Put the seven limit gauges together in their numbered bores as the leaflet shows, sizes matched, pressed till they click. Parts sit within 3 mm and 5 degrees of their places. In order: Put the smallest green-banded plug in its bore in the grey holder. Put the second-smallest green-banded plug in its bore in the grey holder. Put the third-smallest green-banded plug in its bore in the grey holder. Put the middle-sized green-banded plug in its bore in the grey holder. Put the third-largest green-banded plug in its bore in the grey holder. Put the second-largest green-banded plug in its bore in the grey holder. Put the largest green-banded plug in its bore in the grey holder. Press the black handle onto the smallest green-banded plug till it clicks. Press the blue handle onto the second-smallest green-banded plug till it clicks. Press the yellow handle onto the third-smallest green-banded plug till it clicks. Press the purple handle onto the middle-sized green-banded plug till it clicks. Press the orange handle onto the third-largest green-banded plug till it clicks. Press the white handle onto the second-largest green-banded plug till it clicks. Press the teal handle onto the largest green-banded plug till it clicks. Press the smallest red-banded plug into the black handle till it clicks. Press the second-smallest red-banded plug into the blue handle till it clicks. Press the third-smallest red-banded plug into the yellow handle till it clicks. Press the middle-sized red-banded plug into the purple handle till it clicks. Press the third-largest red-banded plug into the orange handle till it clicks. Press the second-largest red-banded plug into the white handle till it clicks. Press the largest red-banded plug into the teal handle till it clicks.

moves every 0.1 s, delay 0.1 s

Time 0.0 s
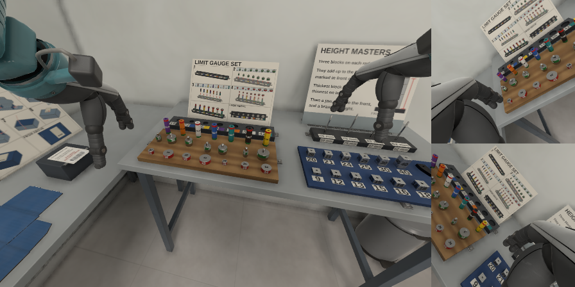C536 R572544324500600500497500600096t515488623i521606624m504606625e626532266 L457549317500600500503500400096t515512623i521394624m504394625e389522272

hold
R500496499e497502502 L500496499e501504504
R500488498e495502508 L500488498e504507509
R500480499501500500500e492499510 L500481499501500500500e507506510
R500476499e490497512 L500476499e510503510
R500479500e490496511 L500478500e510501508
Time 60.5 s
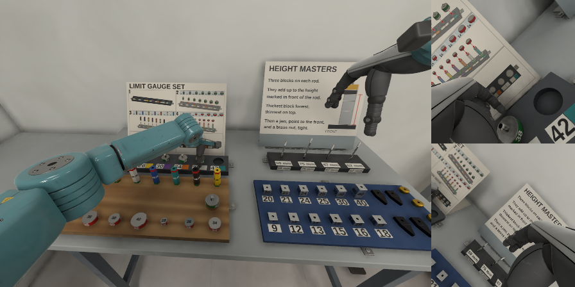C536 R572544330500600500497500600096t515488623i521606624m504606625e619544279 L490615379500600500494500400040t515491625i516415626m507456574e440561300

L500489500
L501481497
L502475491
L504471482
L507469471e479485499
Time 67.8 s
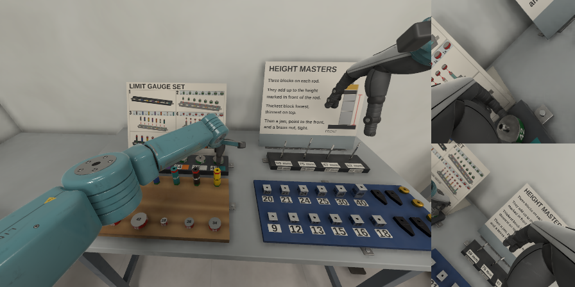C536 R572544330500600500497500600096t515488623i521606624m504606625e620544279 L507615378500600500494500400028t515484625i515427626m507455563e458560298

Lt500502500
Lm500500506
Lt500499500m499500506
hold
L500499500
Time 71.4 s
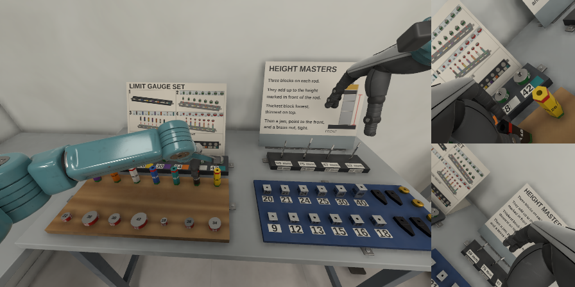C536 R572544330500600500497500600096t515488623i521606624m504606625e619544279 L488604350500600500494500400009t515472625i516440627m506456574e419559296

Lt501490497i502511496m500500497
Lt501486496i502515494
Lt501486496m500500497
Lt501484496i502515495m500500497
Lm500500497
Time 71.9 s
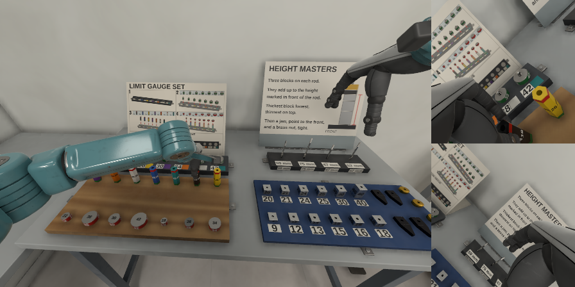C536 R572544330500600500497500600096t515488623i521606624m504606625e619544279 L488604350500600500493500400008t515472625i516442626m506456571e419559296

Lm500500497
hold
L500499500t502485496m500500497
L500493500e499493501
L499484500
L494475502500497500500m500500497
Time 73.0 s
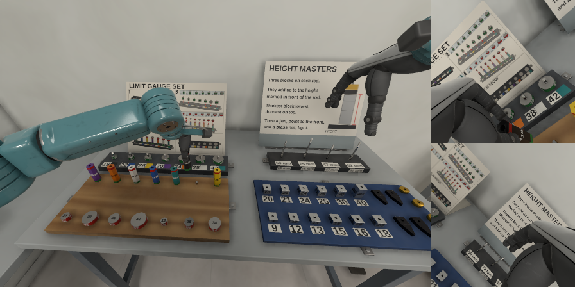C536 R572544330500600500497500600096t515488623i521606624m504606625e619544279 L479587354500600500504500400008t515471625i516442626m506455564e415549296

L449499519500492500500e477499489
L449504520500493500500e479503489
L449507520500493500500e481503489
L449507520500492500500
L449507519500492500500
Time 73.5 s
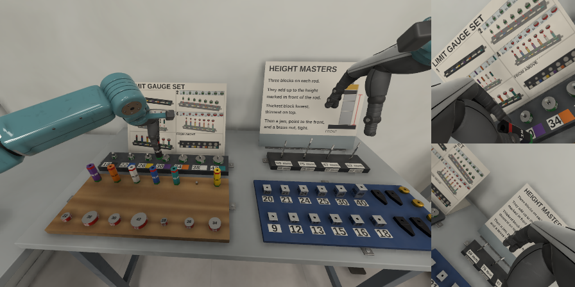C536 R572544330500600500497500600096t515488623i521606624m504606625e620544278 L454585364500600500517500401008t515471625i516442626m506454563e404548291

L449506519501492500500
L449506519501492501500
L449507520500492501500
L450507520500492500500
L451506519501492500500e501498502
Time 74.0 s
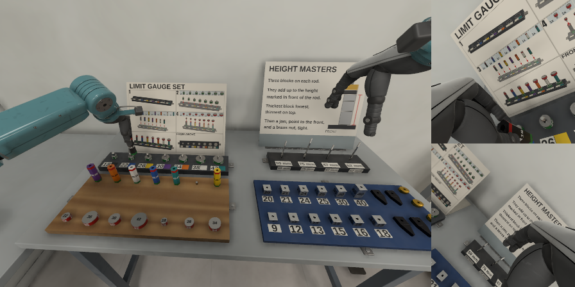C536 R572544330500600500497500600096t515488623i521606624m504606625e620544279 L427589375500600500531500405008t515471625i516442626m506455563e399550288

L454505517501493501500
L459505515501493501500
L470508512500494500500
L480509508
L491506504501499501500
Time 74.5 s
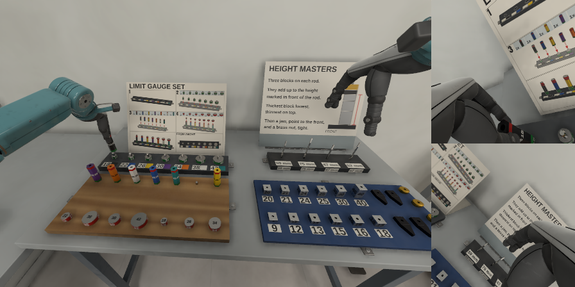C536 R572544330500600500497500600096t515488623i521606624m504606625e620544279 L405592383500600500543499410008t515471625i516442626m506455563e402550289

L497502502
hold
L501500500
hold
hold
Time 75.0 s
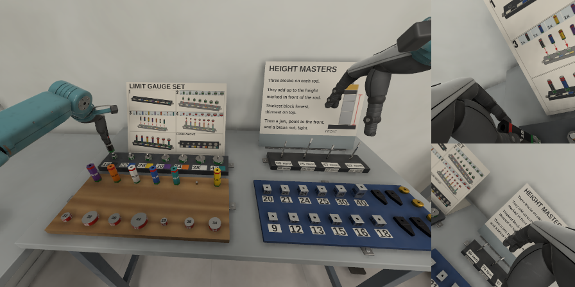C536 R572544330500600500497500600096t515488623i521606624m504606625e619544278 L402594385500600500544501410008t515471625i516442626m506455563e403551290

L499503502
L499507504
L500508503
L500507501
L500505500
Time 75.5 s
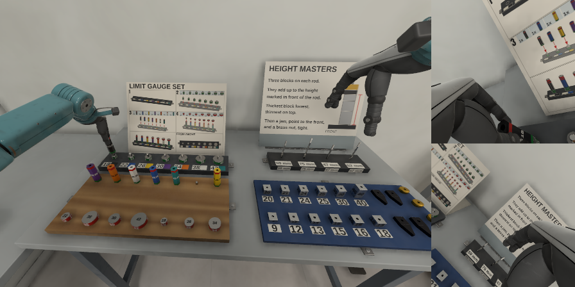C536 R572544330500600500497500600096t515488623i521606624m504606625e619544278 L402596385500600500544500410008t515471625i516442626m506455563e404552291

L500505500
hold
hold
hold
hold
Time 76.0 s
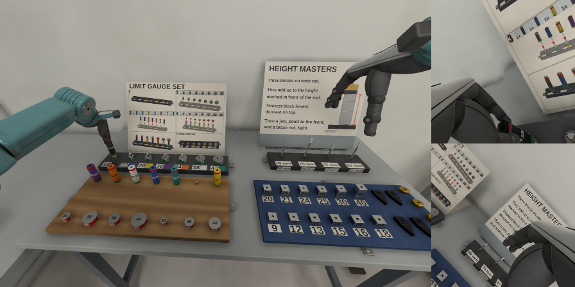C536 R572544330500600500497500600096t515488623i521606624m504606625e620544279 L402598386500600500544501410008t515471625i516442626m506455563e404553291

hold
L500504500t503478493i504520492
L500507500t503477492i504522491
L500510500
L500511499t504478492i501523490
L499513499
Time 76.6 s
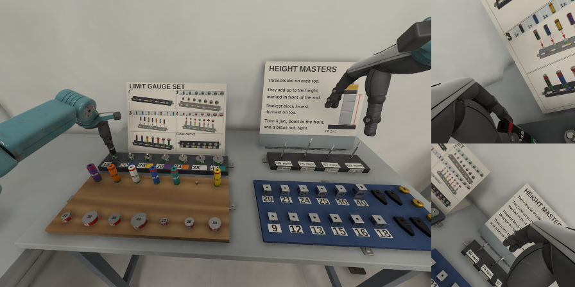C536 R572544330500600500497500600096t515488623i521606624m504606625e619544279 L402600386500600501544501410007t514470624i518442626m506455563e404553291

L499513500t505478493
L499513500
L499512499
L499506499t503478493
L499500499
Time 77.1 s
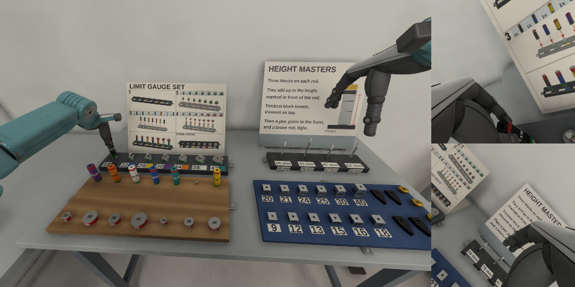C536 R571544330500600500497500600096t515488623i521606624m504606625e619544279 L402600386500600502544502410007t514471624i517442626m506455563e404554291

L499496500
L499494500
L500494500
hold
hold
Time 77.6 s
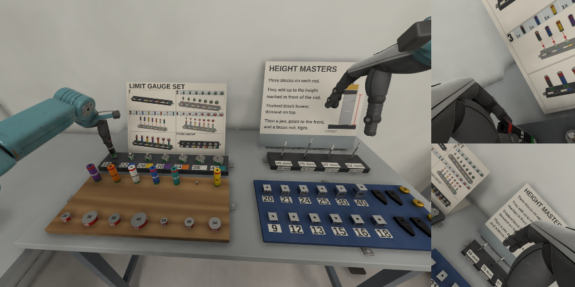C536 R572544330500600500497500600096t515488623i521606624m504606625e619544279 L402598385500600500544501410007t514471624i517442626m506455563e404553291

hold
L500502500t503480494i502521492
L500505500t503481494i502519492
L500505499t503482495i503518493
Lt502483495
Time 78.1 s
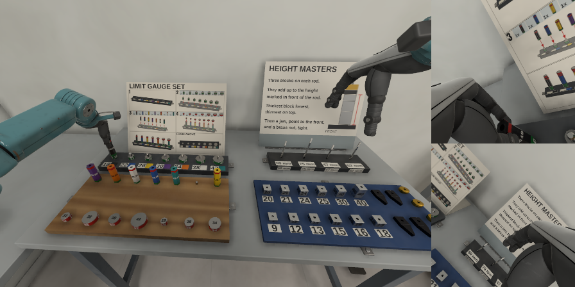C536 R572544330500600500497500600096t515488623i521606624m504606625e619544278 L402600386500600501544501410008t514471624i516442626m506455563e404553291

Li503517494
L500500500t502484496i503516494
hold
hold
hold
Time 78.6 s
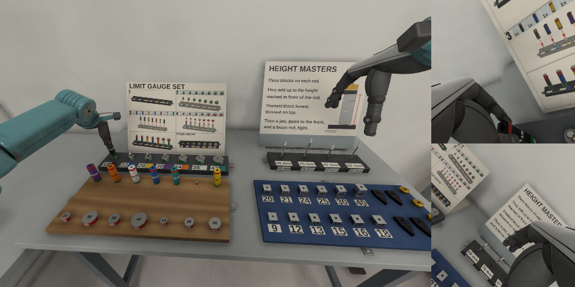C536 R572544330500600500497500600096t515488623i521606624m504606625e619544279 L402600385500600501544501410008t514472625i516442626m506455563e404554290

Lt502487497i502512496
Lt501495499i501505499
Lt500501500i500499500
Lt500501500
Lt500502500i499498500
Lt500502500i499498500
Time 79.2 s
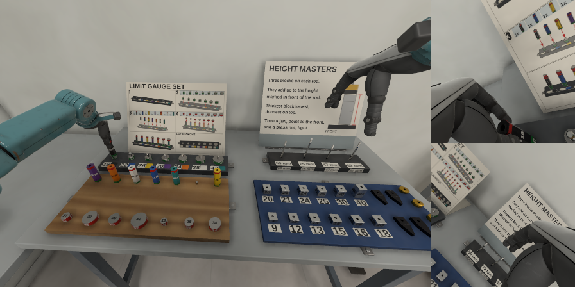C536 R572544330500600500497500600096t515488623i521606624m504606625e619544279 L402600385500600500544501410011t514474625i517441626m506455563e404554290

Lt500505499i499494499m500500501
Lt501509500i499488499m500502504
Lt501509500i499487499m500503506
Lt501505500m500501505
Lt501500500m500500506
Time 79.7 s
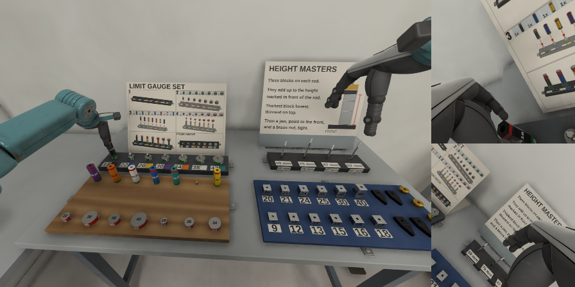C536 R572544330500600500497500600096t515488623i521606624m504606625e619544279 L402600385500600500544501410025t514483625i515428625m506457567e404554290

Lt500497500i500499500m500499506
Lt500497500
hold
L500499500m500500501
L500494500
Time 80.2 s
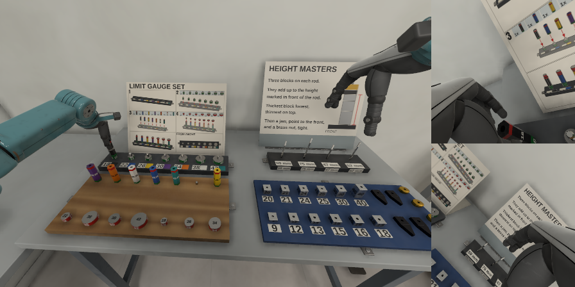C536 R572544330500600500497500600096t515488623i521606624m504606625e619544279 L402600385500600500544501410024t515480624i515426625m506456574e404554290

L501487500
L506480496500504499500
L513478492500509500500e487488493
L525486484500511500500
L537496477499511500500
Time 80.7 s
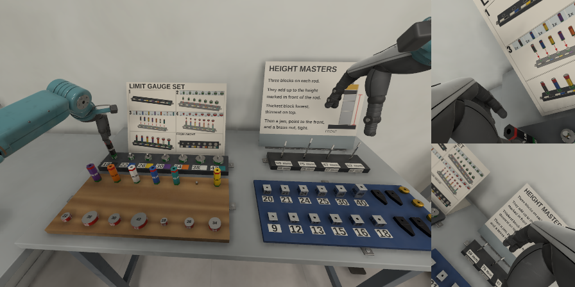C536 R572544330500600500497500600096t515488623i521606624m504606625e620544279 L406592383499600501537501407024t515480624i515426625m506456574e401550289

L543502473499511499500
L545504472500512499500
L545505472500512500500
L545506472499511500500
L545505472499511499500
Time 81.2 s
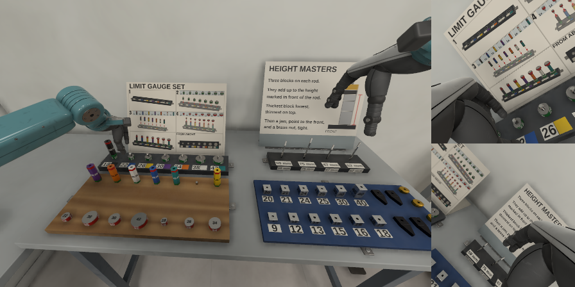C536 R572544330500600500497500600096t515488623i521606624m504606625e620544279 L428593369499600501517501401024t515480624i515426625m506456574e393552283

L544505473499511499500e499501499
L540505475499512500500
L536504478499511500500
L529505482499508499500
L521504487500505499500
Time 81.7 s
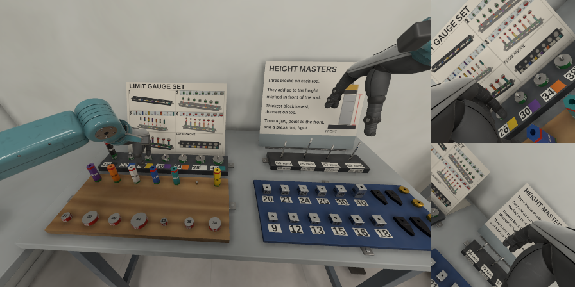C536 R572544330500600500497500600096t515488623i521606624m504606625e619544279 L449595355499600500497500400024t515480624i515426625m506456574e393554282

L512503493500503500500
hold
hold
L500500500
hold
L500503500t500495500i500505500
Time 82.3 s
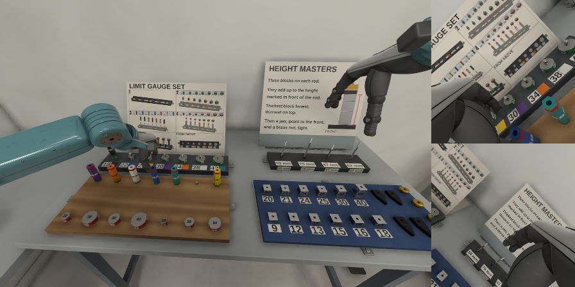C536 R572544330500600500497500600096t515488623i521606624m504606625e620544279 L453596353500600500494500400024t515480624i515426625m506456574e394555283

L500510499
L500516499t500495500i500505500
L500517500t500495500i500505500
L499514500t500496500i500505500
L500509500t500496500i500505500
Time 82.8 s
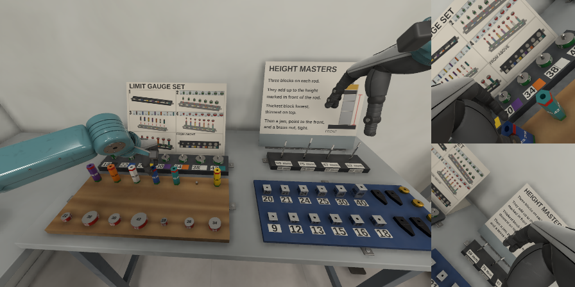C536 R572544330500600500497500600096t515488623i521606624m504606625e620544279 L453602352500600500494500400014t515474624i515432625m506456574e394557283

L500504500t500495500i500505500
Li500505500
L500501500t500495500i500505500
Lt500498499i500502499
Lt501493498i501506498m500500499
Lt501488496i502511496m500500497
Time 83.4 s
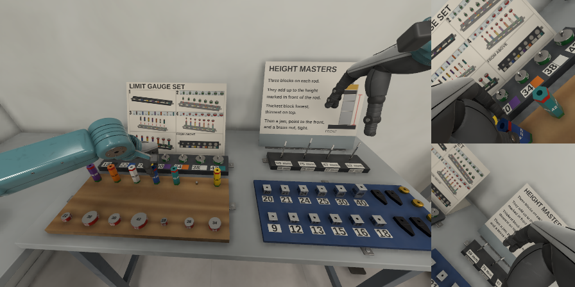C536 R572544330500600500497500600096t515488623i521606624m504606625e619544279 L453604352500600500494500400008t515470625i515438626m506456574e394559282

Lt501487496i502512496
Lt501487496i502513496m500500497
L500497500m500500497
L500491500m500500497
L497485503500498500500m500500497
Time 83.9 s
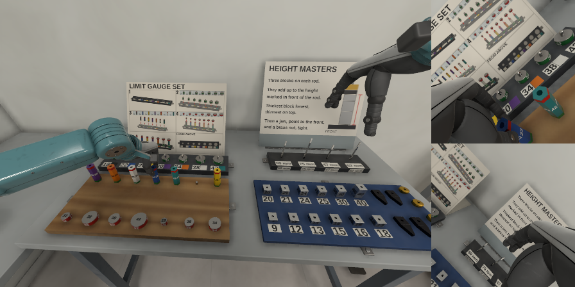C536 R572544330500600500497500600096t515488623i521606624m504606625e620544279 L453604352500600500494500400006t515468624i516438625m506456570e394558282

L491481508500493500500e501488503
L483483516500488500500m500500497
L473488524500486500500
L467493530500486500500
L465494532500486500500m500500497
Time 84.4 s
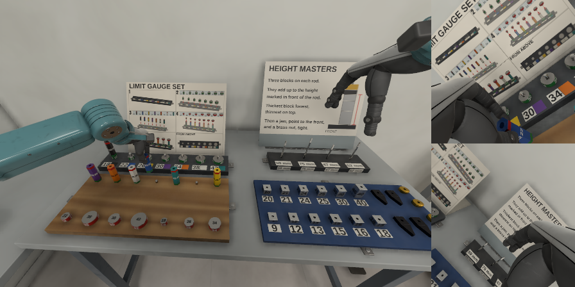C536 R572544330500600500497500600096t515488623i521606624m504606625e619544279 L444596360500600500511500401006t515468624i516438625m506456566e395554284

L465494532501487500500
L465494531501487500500
L467494530501487500500
L469495528500486501500
L475497523500488501500
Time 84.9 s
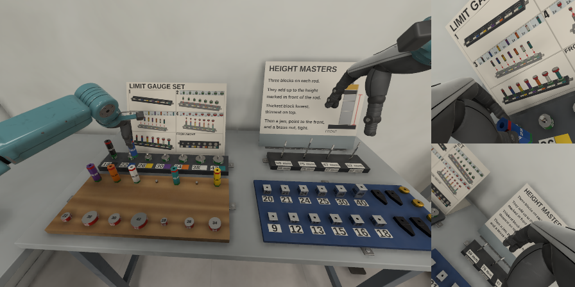C536 R572544330500600500497500600096t515488623i521606624m504606625e620544279 L427593377501600500534499406006t515468624i516438625m507456563e400552288

L482502517501492501500
L488505511501495501500
hold
hold
L500500500
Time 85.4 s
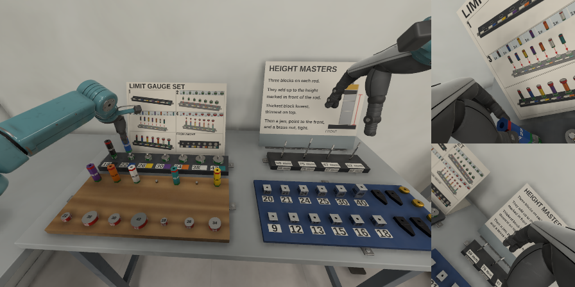C536 R572544330500600500497500600096t515488623i521606624m504606625e619544278 L420594383500600500544500410006t515468624i516438625m507456563e407552292

hold
hold
L500502500
L500505500
L500507501
L500507501e500500499
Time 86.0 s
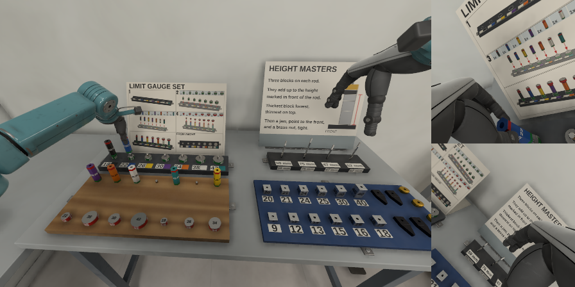C536 R572544330500600500497500600096t515488623i521606624m504606625e619544279 L420595383500600500544500410006t515468624i516438625m507456563e407552292

L500506500
L499504500
L500503500
hold
hold
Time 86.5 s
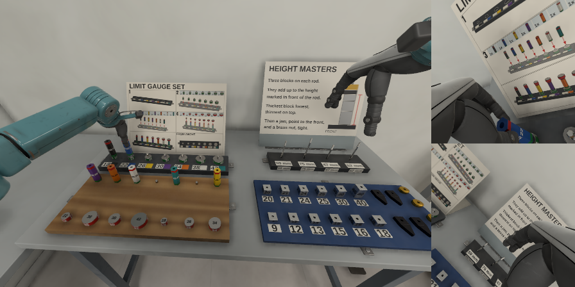C536 R572544330500600500497500600096t515488623i521606624m504606625e620544279 L420598384500600500544500410006t515468624i516438625m507456563e407553292

hold
L500504500t501485496i502515495m500499500
L500508500t502481494i503519493
L500510500t502480493i504520492
L500510500
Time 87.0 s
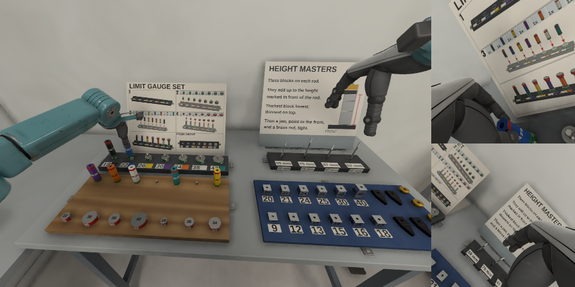C536 R572544330500600500497500600096t515488623i521606624m504606625e620544279 L420600384500600500544500410006t515468624i515439625m507455563e407554292

L499512499t502480493
L499512499
L499512499
L499511500
L499505500
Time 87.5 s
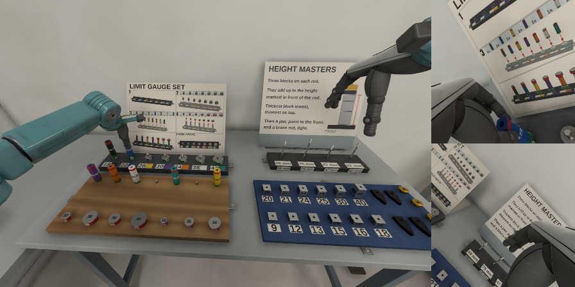C536 R572544330500600500497500600096t515488623i521606624m504606625e619544279 L420601384500600501544501410005t515468624i518439625m507455563e407555292

L499499500
L499495500
L500493499
L500493499t504479493
L500496500
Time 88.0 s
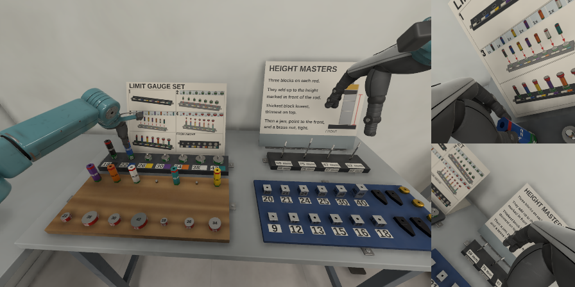C536 R572544330500600500497500600096t515488623i521606624m504606625e620544278 L420599383500600500544500410006t515468624i518439625m507455563e407554292

hold
hold
hold
hold
L500503500t504480493i500518493
L500506500t504482494i500516494
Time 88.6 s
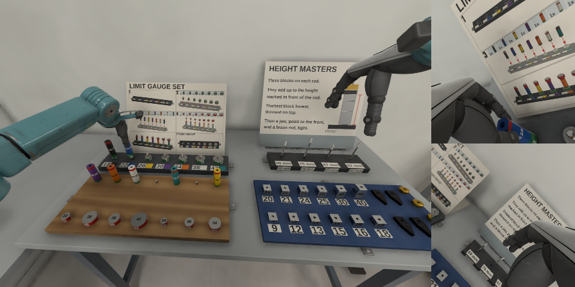C536 R572544330500600500497500600096t515488623i521606624m504606625e620544279 L420598384500600500544500410006t515468624i518439625m507455563e407553292

L500505500t504483495i501515495
Lt502484495i502514496
Lt501485495i502513496
Lt500486496
Lt500487496
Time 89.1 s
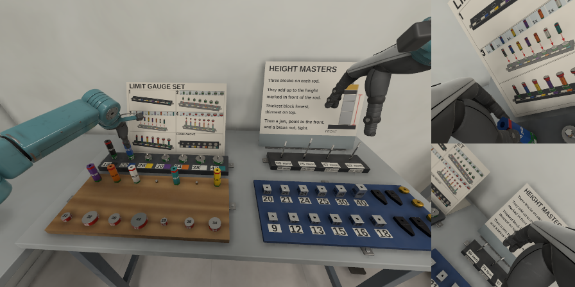C536 R572544330500600500497500600096t515488623i521606624m504606625e620544278 L420600384500600500544500410006t518468624i515438625m507455563e407554292

Lt500493498i501507498
Lt501500500i500500501
Lt500501500i500499500
Lt500502500i500499500
Lt500502500i500498499
Lt500502500i500497500
Lt499508500i500492500m500502503
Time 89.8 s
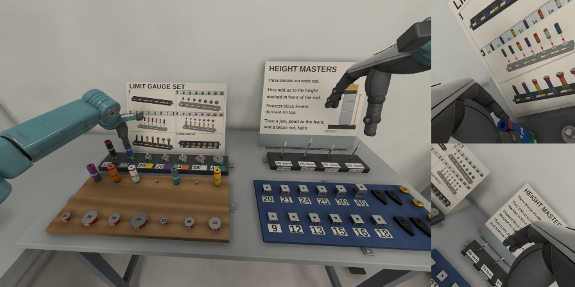C536 R572544330500600500497500600096t515488623i521606624m504606625e620544279 L420600384500600500544500410010t517471625i515435626m507455563e407554292

Lt499509500i500491500m500502505
Lt498508500m500501507
Lm500500506
Li500499500m500499506
hold
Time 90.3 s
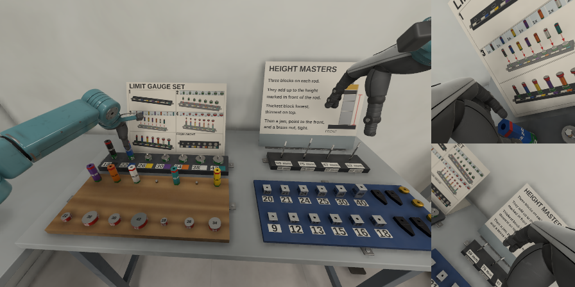C536 R572544330500600500497500600096t515488623i521606624m504606625e620544279 L420600384500600500544500410023t516480625i515426626m507457571e407554292

hold
hold
L500496500
L500488500
L505482498500502500500
L514479494500505500500
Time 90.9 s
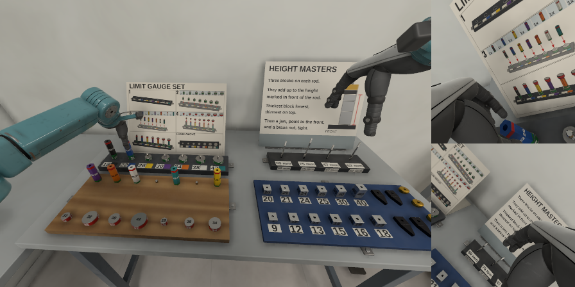C536 R572544330500600500497500600096t515488623i521606624m504606625e620544278 L420598384500600500544500410024t515480625i515426626m507456574e407553292

L528484489500508500500e494492497
L542493484500509500500e496496498
L552500481500509500500e501501500
L554503479499509499500e505503503
L554504479499509499500e509503505
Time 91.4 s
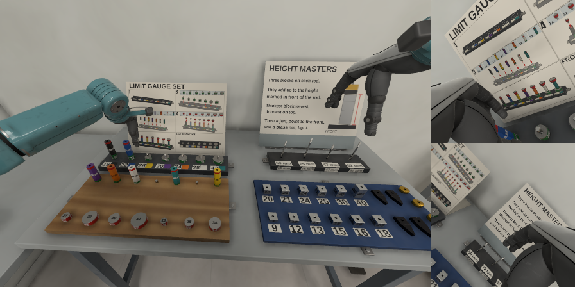C536 R572544330500600500497500600096t515488623i521606624m504606625e619544279 L436591377499600501532501405024t515480625i515426626m507456574e405551291

L554504479499508500500e512503506
L554503479500508500500e515502507
L554503479500509500500e517502508
L554503480500509500500
L554504480499509499500
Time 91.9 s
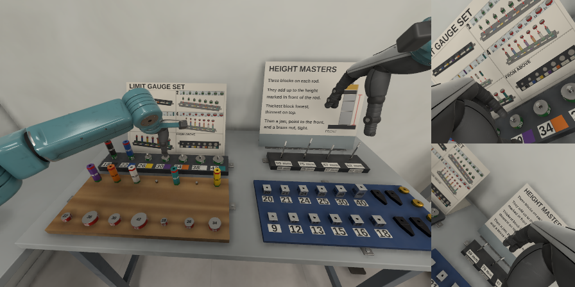C536 R572544330500600500497500600096t515488623i521606624m504606625e619544279 L464593366500600501517501401024t515480625i515426626m507456574e412552294

L554503479499509499500
L554503479500508500500
L551503480500508500500e529499508
L546503482500509500500
L538502486500508500500
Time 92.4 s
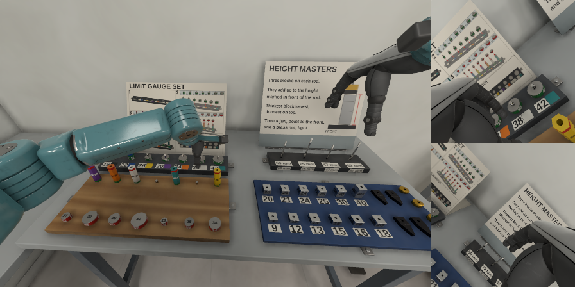C536 R572544330500600500497500600096t515488623i521606624m504606625e619544279 L492595354500600500502500400024t515480625i515426626m507456574e426554299

L530503489500505500500
L519503493
L508502496500501499500
hold
hold
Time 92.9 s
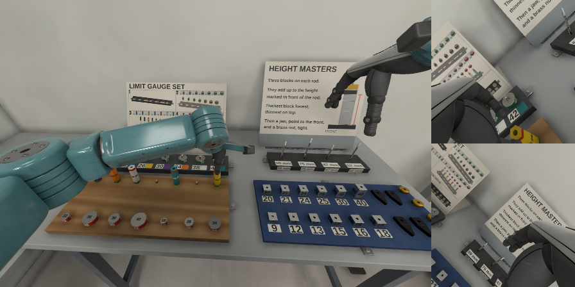C536 R572544330500600500497500600096t515488623i521606624m504606625e619544279 L505596349500600500494500400024t515480625i515426626m507456574e434554300

hold
L500508501t500496500i500503500
L500515500t500494500i500506500
L500518500
L500515500t500495500i500506500
